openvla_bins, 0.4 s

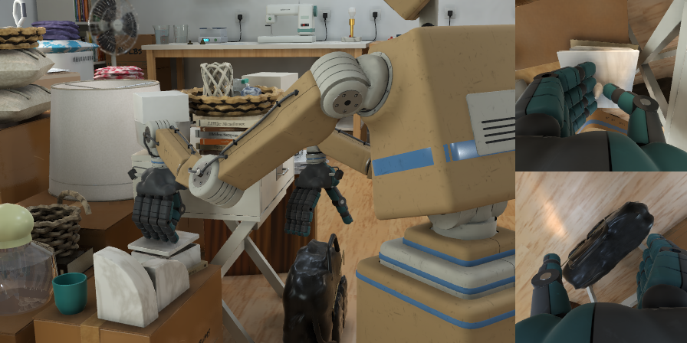R 193 151 1933, 10 99 8, -86 13 -50, 156, tips 0 -96 181, 43 93 184, 14 93 184, -14 93 184, -43 93 184. L -249 159 1742, 1 97 23, 48 -20 85, 10, tips 0 16 176, 43 -20 182, 14 -20 182, -14 -20 182, -43 -20 182. Camera 982, -2 -97 -22

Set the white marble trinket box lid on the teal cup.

128 128 128 128 128 128 255 128 128 128 128 128 128 128 128 128 128 128 128 128 128 128 128 115 125 128 128 128 0 128 128 128 128 128 128 128 130 128 128 128 128 128 129 128
